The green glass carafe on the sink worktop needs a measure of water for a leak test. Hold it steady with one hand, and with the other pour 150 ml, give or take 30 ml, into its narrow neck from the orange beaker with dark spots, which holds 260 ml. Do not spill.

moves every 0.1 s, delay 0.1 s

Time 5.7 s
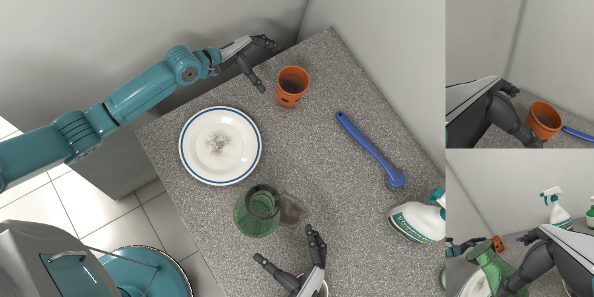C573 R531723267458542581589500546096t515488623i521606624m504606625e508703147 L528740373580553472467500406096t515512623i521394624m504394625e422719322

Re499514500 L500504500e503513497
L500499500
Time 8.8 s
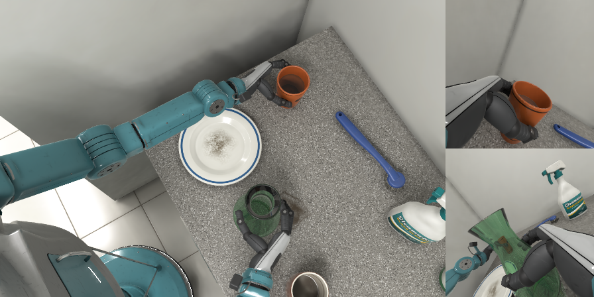C573 R520737287465523591593500536072t516505624i521591625m504592625e488734168 L543753366588542478476500403071t515496624i521411625m504409625e435721315

Li500506500m500505500
Ri500495500 Li500501500m500505500
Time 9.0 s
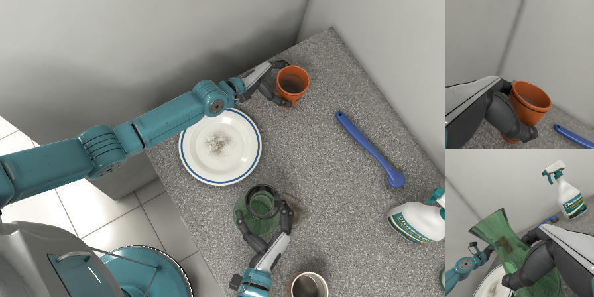C573 R519737287465523591593500536071t515505624i521588625m504594625e488734168 L543753366588542478476500403069t515496624i521413625m504412625e435721315

Rt500504500i500499500m500499500 Lm500505500
Rt500513500i500495500m500496500 Lt500497500i500502500m500501500
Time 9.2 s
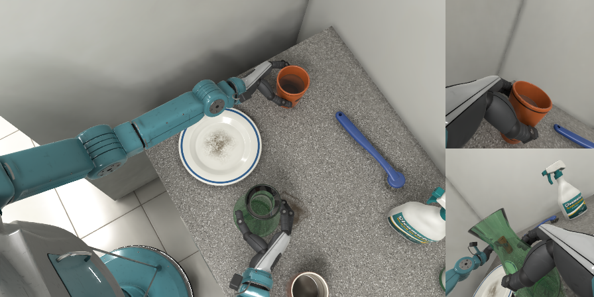C573 R520737287465523591593500536071t515504624i521587625m504594625e488734168 L543753366588542478476500403068t515497624i521413625m504414625e435721315

Rt501521499i500489500m500493500 L500500500t500488500i500508500m500502499
Rt501523499i500486500m500492500 Lt501480499i500513499m500505499
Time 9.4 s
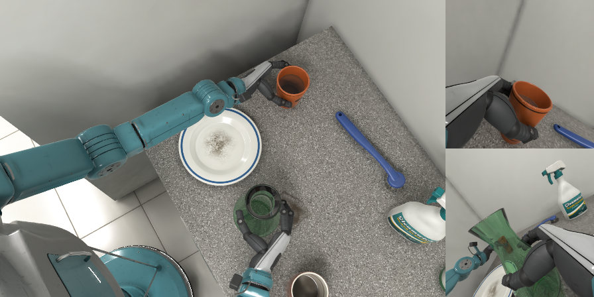C573 R519737287465523591593500536069t515506624i521587625m504593625e488734168 L543753366588542478476500403068t515497624i521414625m504414625e435721315

Rt501523498i499485499m500491499 Lt501476499i500515499m500507499
hold
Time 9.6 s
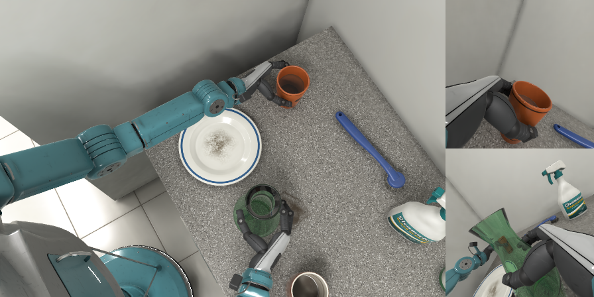C573 R519737287465523591593500536067t516507625i521586626m504592625e488734168 L543753366588543478476500403065t515495624i521415625m504415625e435721315

Lt501476498i499516499m500508499
Rm500492500
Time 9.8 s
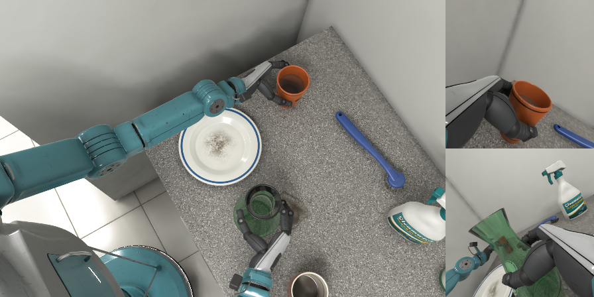C573 R519737287465523591593500536067t516507624i521586626m504592625e488734168 L543753366588543478476500403065t515494624i521414625m504415625e435721315

hold
hold
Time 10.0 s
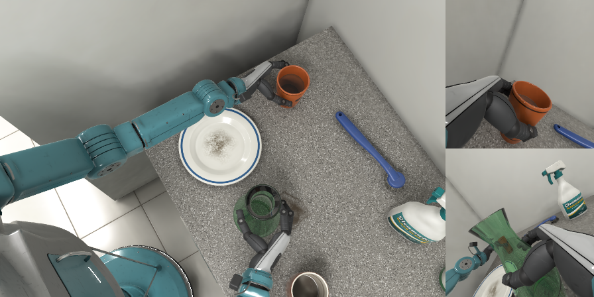C573 R519737287465523591593500536067t516507625i521586626m504592625e488734168 L543753366588543478476500403065t515494624i521415625m504415625e435721315

L500496498
L499492496
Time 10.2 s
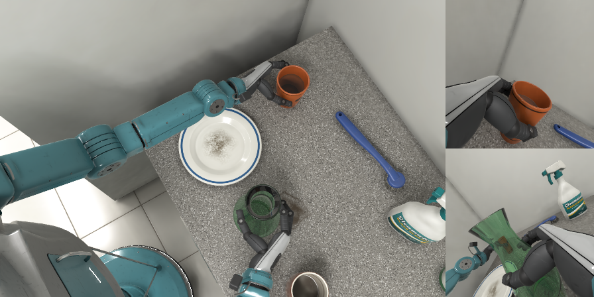C573 R519737287465523591593500536067t516507625i521586626m504592625e488734167 L543753366588543478476500403065t515494624i521414625m504415625e435721315

L497485491500502500500
L494480486500504500500
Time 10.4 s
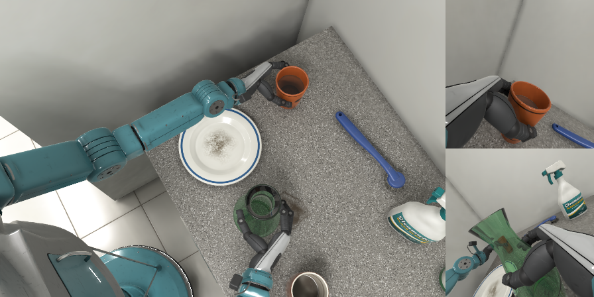C573 R519737287465523591593500536067t516507625i521586625m504592625e488734167 L543750364588543477475500403065t514494624i521415625m504415625e434723313

L490475478500506499500
L488472471500508499500e476516498
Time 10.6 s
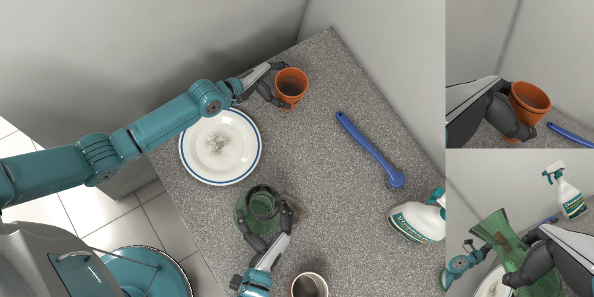C573 R519737287465523591593500536067t516507625i521586625m504592625e488734167 L541747361587543475473500404065t514494624i521415625m504415625e432725312

L487470465500509500500e470513508
L485469461500510500500e468509515
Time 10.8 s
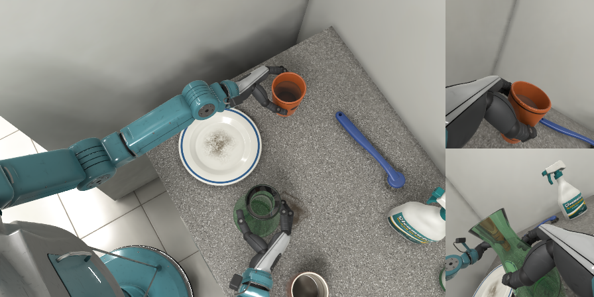C573 R519737287465523591593500536067t516507625i521586625m504592625e488734167 L539741355585543470467500406065t514494624i521415625m504415625e428729310

L484470457500510500500e472508510
L483470457499510499500t504477498m500509499
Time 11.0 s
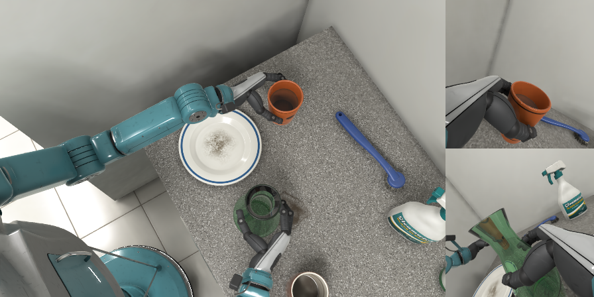C573 R519737287465523591593500536067t516507625i521586625m504592625e488734167 L535735346583543465461500408065t514494624i521415625m504415625e421731313

L482470458499510499500
L481469459500509500500
